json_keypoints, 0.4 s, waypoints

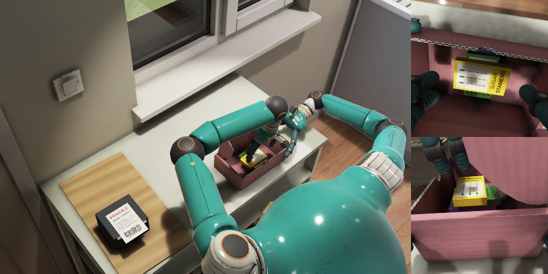R 463 -249 46, -11 95 -30, 99 11 0, 126, tips 0 -76 144, 12 75 145, -12 74 146. L 421 -153 101, 16 -1 -99, -21 98 -5, 87, tips 0 53 146, 12 -51 146, -12 -52 147. Base. Camera -262 546 1242, 54 -38 -75, -55 -83 2
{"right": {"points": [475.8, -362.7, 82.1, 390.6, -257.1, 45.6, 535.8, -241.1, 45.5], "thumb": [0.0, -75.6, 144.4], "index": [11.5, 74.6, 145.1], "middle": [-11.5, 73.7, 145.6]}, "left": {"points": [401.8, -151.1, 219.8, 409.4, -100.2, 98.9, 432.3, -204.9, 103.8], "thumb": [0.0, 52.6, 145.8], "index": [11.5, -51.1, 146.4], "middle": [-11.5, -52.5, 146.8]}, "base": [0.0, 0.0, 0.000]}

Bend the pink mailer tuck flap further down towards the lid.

{"right": {"points": [475.8, -362.4, 82.5, 394.4, -256.7, 45.4, 531.7, -241.1, 46.0], "thumb": [0.0, -52.9, 150.6], "index": [11.5, 58.8, 150.3], "middle": [-11.5, 51.6, 151.4]}, "left": {"points": [387.3, -138.9, 258.6, 389.3, -120.7, 133.5, 424.6, -190.0, 149.2], "thumb": [0.0, 42.6, 145.8], "index": [11.5, -31.2, 146.4], "middle": [-11.5, -33.2, 146.8]}, "base": [0.0, -0.3, 0.000]}
